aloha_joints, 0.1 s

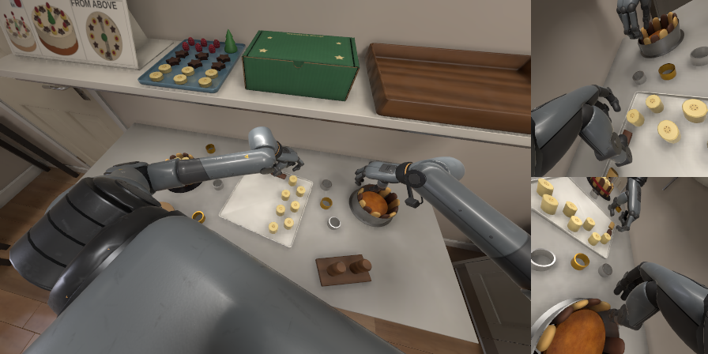R joints 44 54 -55 101 77 -49 -36, 591 -114 108, 19 -5 -98, 19 98 -2, 27, tips 17 25 123, 25 69 124, 6 68 125, -13 40 66. L joints 13 54 -38 120 37 -57 20, 512 171 86, -2 2 -100, -84 54 2, 28, tips 17 -16 107, 27 -77 109, 6 -44 74, -13 -40 67. Torso joints 737. Base. Head 30 56. Camera 112 36 660, 48 28 -83, 50 -87 0
[0.225, 0.944, -0.659, 2.094, 0.652, -0.990, 0.355, 0.29, 0.017, -0.016, 0.107, 0.027, -0.077, 0.109, 0.006, -0.044, 0.074, -0.013, -0.040, 0.067, 0.770, 0.936, -0.963, 1.759, 1.349, -0.861, -0.636, 0.28, 0.017, 0.025, 0.123, 0.025, 0.069, 0.124, 0.006, 0.068, 0.125, -0.013, 0.040, 0.066, 0.737, 0.000, 0.000, 0.000, 0.525, 0.976]

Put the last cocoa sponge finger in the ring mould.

[0.354, 1.033, -0.699, 2.013, 1.045, -0.915, -0.088, 0.29, 0.017, -0.016, 0.107, 0.026, -0.077, 0.109, 0.006, -0.044, 0.075, -0.013, -0.040, 0.067, 0.770, 0.937, -0.963, 1.759, 1.350, -0.861, -0.637, 0.28, 0.017, 0.025, 0.123, 0.026, 0.069, 0.125, 0.006, 0.068, 0.125, -0.013, 0.040, 0.066, 0.737, 0.000, 0.000, 0.000, 0.524, 0.976]
